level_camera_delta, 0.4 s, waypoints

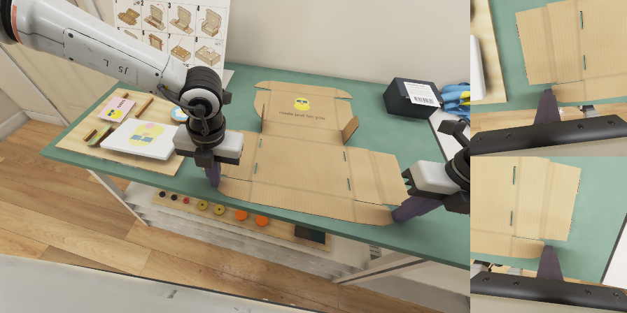R 373 441 171, 0 100 0, 98 0 -20, 0. L -51 441 261, 0 100 1, 98 0 -21, 0. Base. Head 9 53. Camera 1233, 0 79 61, 100 0 0

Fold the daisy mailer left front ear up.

R491497503500500501501 L504489500500499500500 B500500500 E503500
